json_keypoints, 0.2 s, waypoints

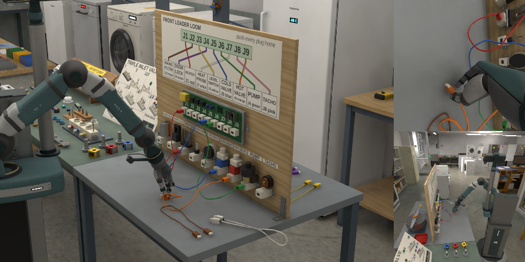R 79 582 26, 49 3 -87, -65 68 -34, 7, tips 15 31 124, 16 63 125, 6 44 75. Base. Camera 2051 -31 995, -88 33 -33, 35 94 -1
{"arm": {"points": [20.5, 578.3, 130.5, 88.2, 572.6, 30.7, 70.4, 591.3, 21.3], "thumb": [15.2, 31.0, 124.3], "index": [15.6, 63.0, 125.5], "middle": [6.1, 43.9, 74.6]}, "base": [0.0, 0.0, 0.000]}

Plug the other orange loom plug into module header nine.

{"arm": {"points": [23.5, 575.3, 129.3, 91.3, 569.5, 29.5, 73.4, 588.3, 20.0], "thumb": [15.3, 31.0, 124.3], "index": [15.5, 63.4, 125.5], "middle": [6.1, 43.8, 74.6]}}
